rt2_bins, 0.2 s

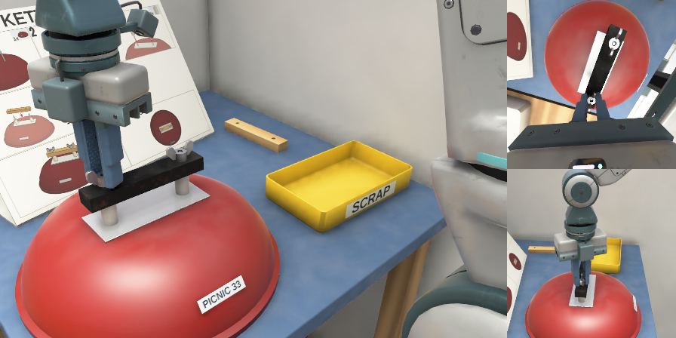R 473 44 153, -1 0 -100, -92 -39 1, 14. Base. Camera 50 234 408, 62 -61 -49, -70 -72 2

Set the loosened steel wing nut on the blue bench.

0 128 128 129 129 127 206 254 128 128 128
